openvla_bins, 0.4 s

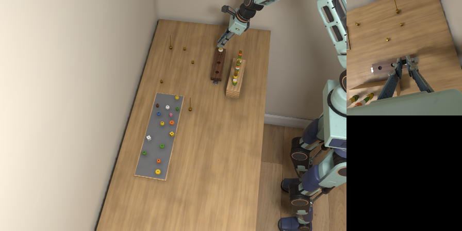R 227 -344 1880, -38 45 81, 18 -82 54, 15. Base. Camera 1468, -3 -56 -83

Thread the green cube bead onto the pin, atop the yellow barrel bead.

128 130 130 127 128 128 22 128 128 128
